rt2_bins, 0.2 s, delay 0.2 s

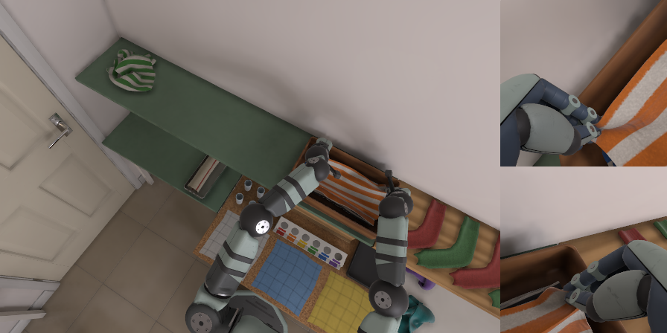R 705 -117 516, 32 37 -87, 56 -81 -14, 0, tips 14 38 103, 19 43 106, 3 39 104, -11 41 102. L 716 143 503, 10 0 -99, -99 0 -10, 0, tips 13 -39 103, 20 -43 106, 4 -39 104, -11 -41 102. Base. Camera 138 175 1431, 39 16 -91, 50 -86 6

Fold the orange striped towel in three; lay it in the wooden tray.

0 128 128 128 128 128 128 171 128 126 128 128 130 128 128 129 127 128 130 128 128 128 128 128 128 128 153 128 130 128 127 125 128 128 125 128 128 126 127 128 128 128
